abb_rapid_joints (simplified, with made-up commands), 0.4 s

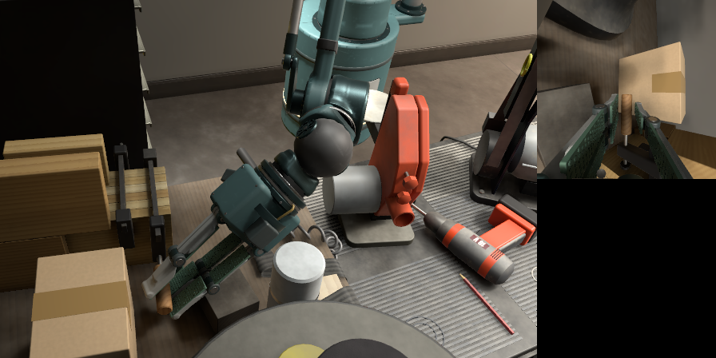R joints 31 38 148 -46 57 -18, 727 -636 71, 16 -80 -59, -7 -60 80, 35. Torso joints 177. Camera 1201 -701 738, -67 29 -68, 33 94 8
MoveAbsJ [31.3,38.3,147.6,-45.6,56.8,-17.6], v10, fine, tool0;
g_MoveTo 35.3;
Set_torso [177.2];

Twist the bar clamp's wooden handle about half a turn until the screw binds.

MoveAbsJ [32.0,32.8,142.0,-37.2,59.5,-20.7], v100, fine, tool0;
